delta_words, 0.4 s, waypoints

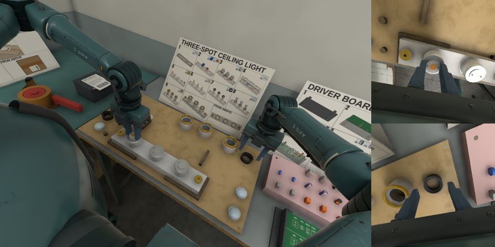R 295 465 362, 0 100 0, 79 0 -61, 57. L -116 435 377, 1 100 0, 87 -1 -49, 27. Base. Camera 512, 9 70 71, 99 -13 0

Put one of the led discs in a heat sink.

R right 0 tipaway 0 L down 3 tipaway 0 open 15 B500500500
